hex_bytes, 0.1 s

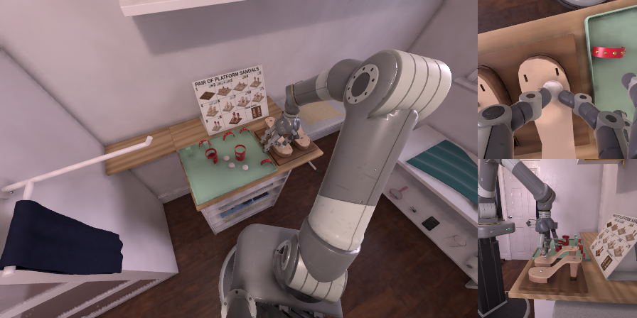R 219 666 565, -1 100 -1, -98 -1 -19, 8, tips 0 -20 175, 30 94 176, 0 11 177, -30 95 176. Camera 757, 0 82 57, 100 0 0

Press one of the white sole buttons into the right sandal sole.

7E57D780E8087FF80CFFF800800800800800800800800800800800800
